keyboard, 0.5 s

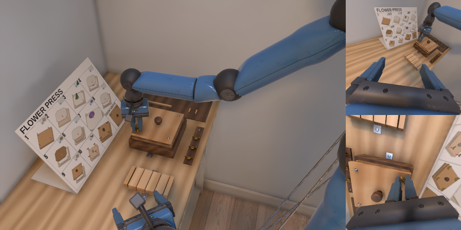R -137 860 830, 0 100 0, -100 0 -9, 14. L -88 684 398, -39 50 77, 89 0 45, 94. Base. Camera 1757, 0 69 72, 100 0 0

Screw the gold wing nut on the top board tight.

R> r1 e41
